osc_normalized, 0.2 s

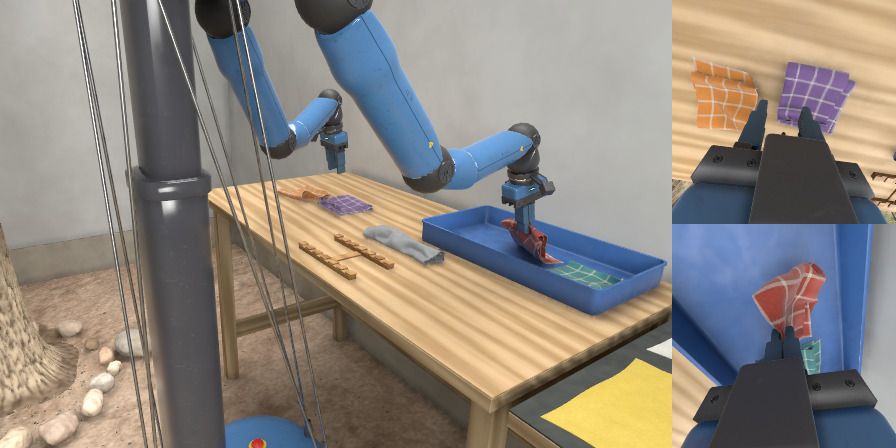R 681 -162 88, 25 -2 -97, 96 -12 25, 6. L 555 493 122, 17 5 -98, 0 -100 -5, 44. Base. Camera -334 -860 478, 52 79 -32, 84 -55 1

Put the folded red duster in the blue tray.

[0.007, 0.003, 0.017, 0.005, -0.008, 0.004, 0.88, 0.000, 0.000, 0.000, 0.000, 0.000, 0.000, 0.06, 0.000, 0.000, 0.000]
